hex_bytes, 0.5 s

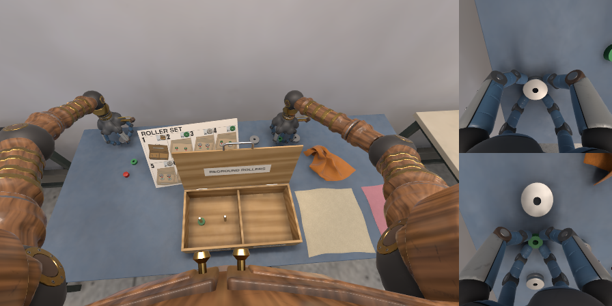R 281 904 642, 0 100 0, -66 0 -75, 29, tips 0 -24 179, 24 0 180, 0 24 180, -24 0 180. L -585 902 638, 0 100 0, 76 0 -65, 50, tips 0 35 179, 35 0 180, 0 -35 179, -35 0 180. Base. Camera 924, 0 86 52, 100 0 0

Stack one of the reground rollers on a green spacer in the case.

800800800800800800F1E80087B7B873B8007838007447828B97FE783800800800800800800D5380074E7BB6EF8007958018DB79C9057FF794800800800
